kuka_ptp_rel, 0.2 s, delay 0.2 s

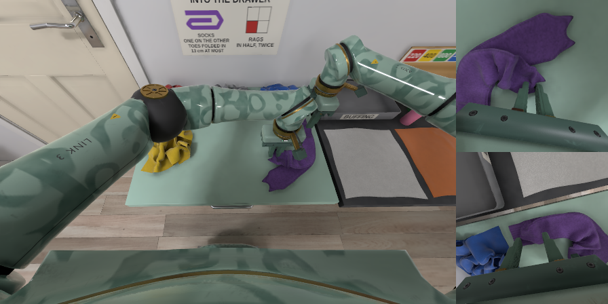R joints 81 44 -78 88 -138 106 -82, 552 -270 822, 0 -1 -100, -100 -1 0, 42. L joints 86 -18 -101 58 -126 92 -129, 449 -154 774, -1 -1 -100, -1 100 -1, 15. Torso joints 253. Base. Head 0 60. Camera 168 0 1270, 50 0 -87, 0 -100 0

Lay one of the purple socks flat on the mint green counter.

L: PTP_REL {A1 0.06, A2 -0.28, A3 -0.15, A4 -0.38, A5 0.04, A6 0.17, A7 -0.24}
L: GRIP(10.1)
